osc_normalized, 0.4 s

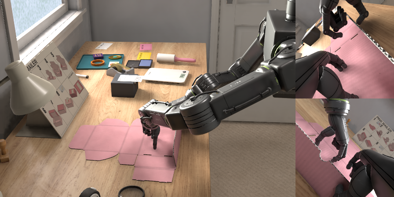R 445 -53 803, 18 4 -98, 96 20 19, 25, tips 15 14 90, 13 66 92, 5 36 63, -8 34 56, -18 33 50. L 508 27 764, 1 -1 -100, -18 98 -1, 61, tips 12 -2 104, 19 -75 105, 5 -76 105, -8 -34 55, -18 -33 49. Base. Camera 286 1382 1590, 16 -89 -43, -99 -17 -2

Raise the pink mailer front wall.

[-0.128, -0.139, 0.121, -0.099, 0.302, 0.247, 0.40, 0.000, 0.000, 0.000, 0.000, 0.000, 0.000, 0.000, 0.000, 0.000, 0.000, 0.000, 0.000, 0.000, 0.000, 0.000, 0.000, 0.000, 0.000, 0.000, 0.000, 0.000, -0.46, 0.000, 0.000, 0.000, 0.000, 0.000, 0.000, 0.000, 0.000, 0.000, 0.000, 0.000, 0.000, 0.000, 0.000, 0.000, 0.000, 0.000, 0.000]
